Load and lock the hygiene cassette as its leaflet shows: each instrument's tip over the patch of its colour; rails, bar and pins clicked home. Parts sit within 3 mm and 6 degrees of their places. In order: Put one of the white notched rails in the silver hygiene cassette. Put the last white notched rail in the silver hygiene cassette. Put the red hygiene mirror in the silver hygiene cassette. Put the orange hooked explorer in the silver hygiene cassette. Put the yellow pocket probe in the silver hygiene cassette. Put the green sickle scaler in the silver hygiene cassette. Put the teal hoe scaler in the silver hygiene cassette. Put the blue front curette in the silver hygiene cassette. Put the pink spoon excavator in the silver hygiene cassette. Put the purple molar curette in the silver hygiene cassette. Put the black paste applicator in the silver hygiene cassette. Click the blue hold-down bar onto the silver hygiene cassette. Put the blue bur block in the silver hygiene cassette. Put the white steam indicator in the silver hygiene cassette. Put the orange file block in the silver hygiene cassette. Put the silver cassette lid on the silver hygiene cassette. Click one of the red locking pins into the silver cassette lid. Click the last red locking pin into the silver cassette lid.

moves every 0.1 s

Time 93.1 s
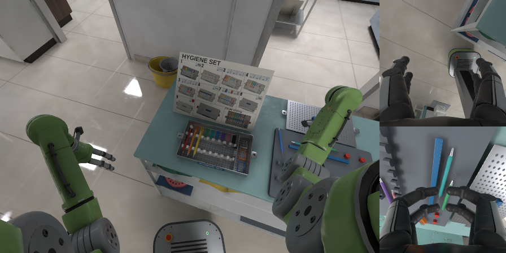C558 R635678342518598489513509599013t518486631i518514631m482514630r482486630e578627291 L405665314500600500600500508126t518574647i518426647m482426647r482574647e440625249 E494557

R549502497497516497500
R535506498498511498500
R522509498500507498500
R509510498
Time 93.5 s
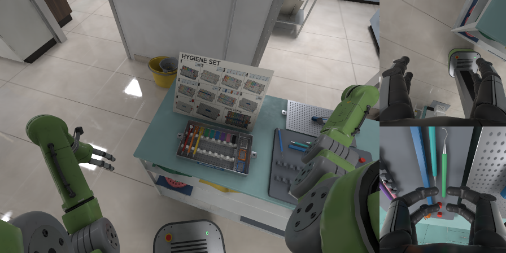C558 R654681340518596480533513593013t518486631i518514631m482514630r482486630e589616297 L405665314500600500600500508126t518574647i518426647m482426647r482574647e440625249 E494557

R502507499
R499504499500500499500
R499502499
hold
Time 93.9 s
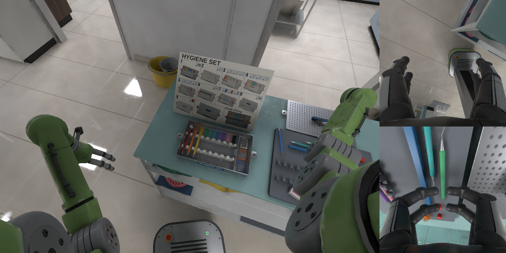C558 R655683340518596480534513593013t518486631i518514631m482514630r482486630e590615297 L405665314500600500600500508126t518574647i518426647m482426647r482574647e440625249 E494557

hold
hold
R499499499
R499500499
R499503498
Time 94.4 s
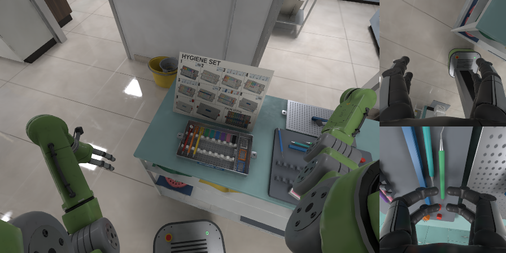C558 R655683340518596480534513593013t518486631i518514631m482514630r482486630e590615297 L405665314500600500600500508126t518574647i518426647m482426647r482574647e440625249 E494557

R500508497
R500512497501500500500
R500514498
R499512498
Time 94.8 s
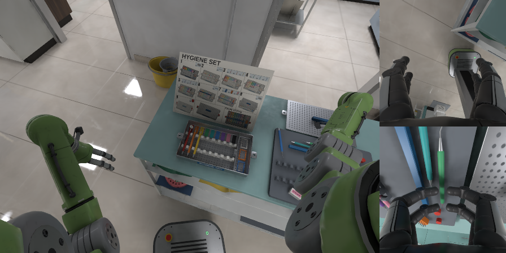C558 R655687340518596481534512593013t518486631i518514631m482514630r482486630e590615297 L405665314500600500600500508126t518574647i518426647m482426647r482574647e440625249 E494557

R499508498
R499503499
hold
hold
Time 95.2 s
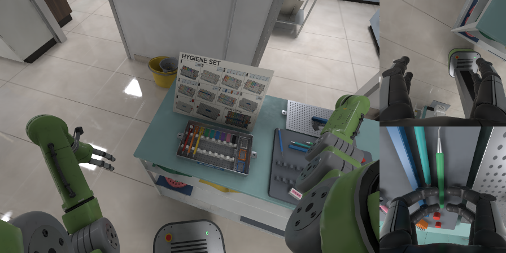C558 R655691340518596481534512593013t518486631i518514631m482514630r482486630e591614297 L405665314500600500600500508126t518574647i518426647m482426647r482574647e440625249 E494557

Rt500503499i500497500m500498500r500502500
Rt500506499i500495500m500496500r500505500
Ri500495500
Rt500504500i500495500m500496500r500505500
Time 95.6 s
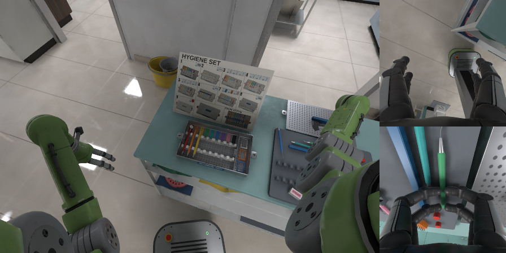C558 R655691340518596481534512593005t518490631i518511631m482510630r482490630e591614297 L405665314500600500600500508126t518574647i518426647m482426647r482574647e440625249 E494557

Rt500498500i500499500m500496500r500505500
Ri500500499m500496500r500505500
Rm500495500
R499499499t500503499i500496498m500498499r500502498
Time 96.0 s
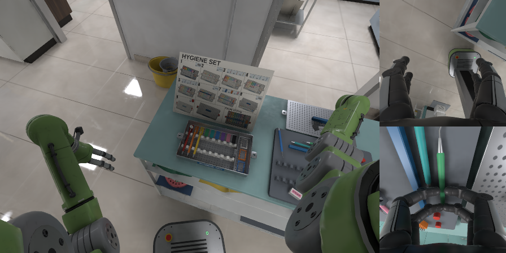C558 R655691340518596481534512593006t518488631i518511630m482507631r482494631e591614297 L405665314500600500600500508126t518574647i518426647m482426647r482574647e440625249 E494557

Rt500505498i500493497m500496497r500504496
Rt500505498i500492497m500495496r500505496
Rt500506497i500492496m500494496r500506496
Ri500491496
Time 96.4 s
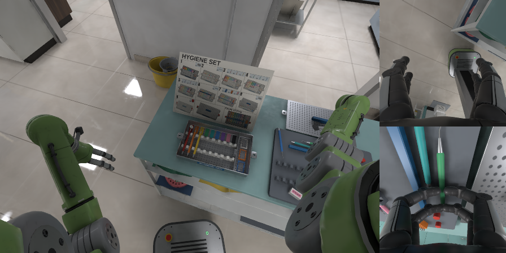C558 R655691340518596481534512593004t518490631i518510631m482506629r482494629e591614298 L405665314500600500600500508126t518574647i518426647m482426647r482574647e440625249 E494557

hold
hold
hold
R499491499
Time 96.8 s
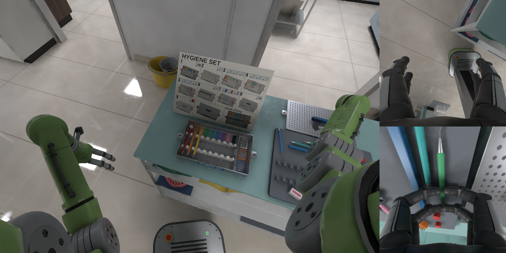C558 R655690340518596481534512593004t518490631i518510631m482506629r482494629e591614298 L405665314500600500600500508126t518574647i518426647m482426647r482574647e440625249 E494557

R498482499
R493472500500494500500
R484468500499487500500
R472474502499476500500
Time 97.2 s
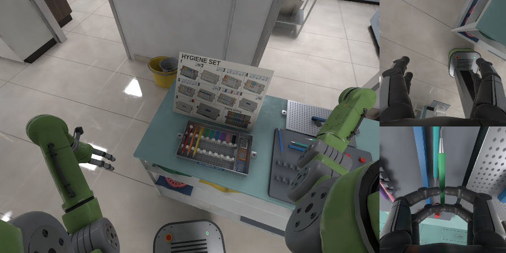C558 R651679340521596484522512597004t518490631i518510632m482506629r482494629e586620295 L404665314500600500600500508126t518574647i518426647m482426647r482574647e440625249 E494557

R462485503499466500500
R457494504499461500500
R457498505499461500500
R457500505499460500500
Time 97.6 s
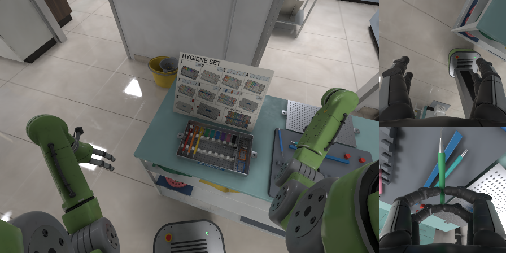C558 R635677343527596497468512594004t518490631i518510632m482506629r482494629e573631287 L405665314500600500600500508126t518574647i518426647m482426647r482574647e440625249 E494557

R457500504499460500500
R458500504499460500500
R458500505499460500500
R458500505499460500500t500505497i500491494
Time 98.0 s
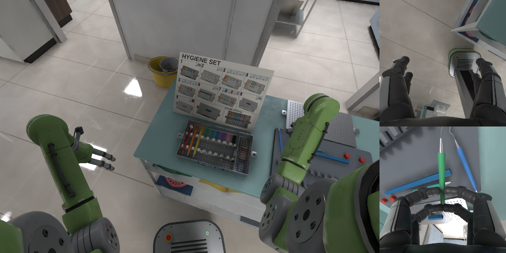C558 R619677346526596510426514566004t518490631i518510632m482506629r482494629e562638278 L405665314500600500600500508126t518574647i518426647m482426647r482574647e440625249 E494557

R458499505500461500500
R459499505500461500500
R460500504500461500500
R460500504500460500500
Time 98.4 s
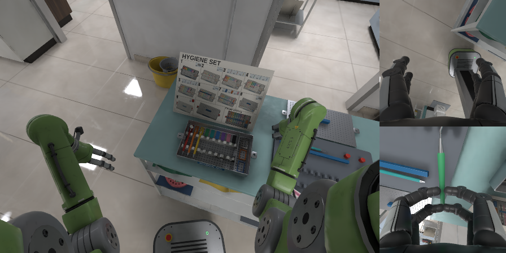C558 R601677349518596522402515515004t518490631i518510631m482506629r482494629e555641271 L405665314500600500600500508126t518574647i518426647m482426647r482574647e440625250 E494557

R459500504500460500500
R459499504500461500500
R459500502500461500500
R460499501500460500500
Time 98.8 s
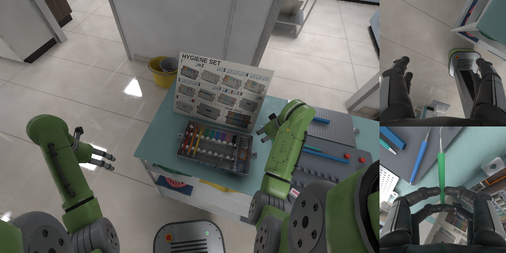C558 R582677352502596528413516452004t518490631i518510631m482506629r482494629e551642267 L405665314500600500600500508126t518574647i518426647m482426647r482574647e440625250 E494557

R460499500500460500500
R460499498500460500500
R459500497500460501500
R459500496500460501500
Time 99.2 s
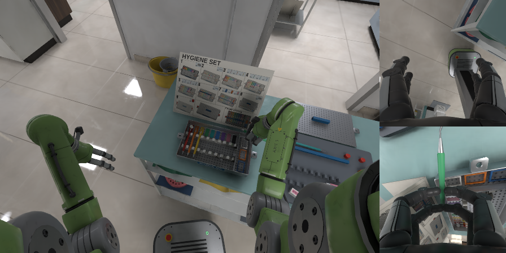C558 R564677352486596525454516413004t518490631i518510631m482506629r482494629e549641267 L405665314500600500600500508126t518574647i518426647m482426647r482574647e440625250 E494557

R460500495501461500500
R460499493501461500500
R460500492500461500500
R460499492500460501500
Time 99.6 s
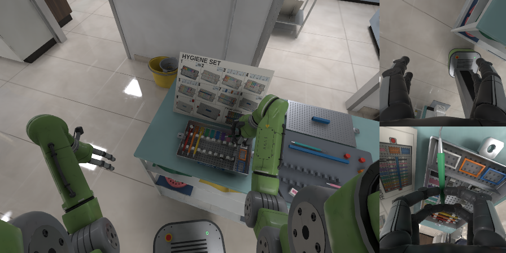C558 R547677349475596514509516402004t518490631i518510631m482506629r482494629e547639268 L405665314500600500600500508126t518574647i518426647m482426647r482574647e440625250 E494557

R459499491500460501500
R459499491500460501500
R459499492501460501500
R460499492501460501500
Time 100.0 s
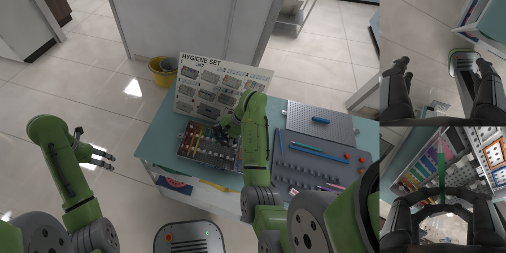C558 R529677346471596498562517423004t518490631i518510631m482506629r482494629e545636272 L405665314500600500600500508126t518574647i518426647m482426647r482574647e440625250 E494557

R460500491500462500500
R463501492500465500500
R468503493500469501500
R476508495500477501500
